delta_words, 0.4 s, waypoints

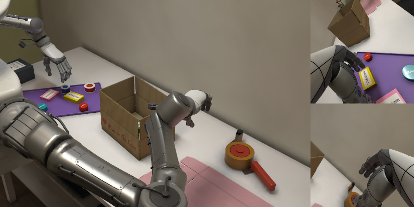R 140 774 1110, 21 91 36, 46 -42 78, 54, tips 13 16 134, 25 85 135, 6 86 135, -12 87 131. L -437 922 1618, 0 100 2, -87 -1 49, 69, tips 12 -8 134, 25 -93 136, 7 -94 135, -11 -94 132. Base. Camera 1046, 1 55 84, 100 -1 0

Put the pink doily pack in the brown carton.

R away 1 open 1t500500500i500499500m500501501 L left 45 down 24 away 27 tipnear 1 ccw 3 open 1t500500500i500500500r500500500 B500500500
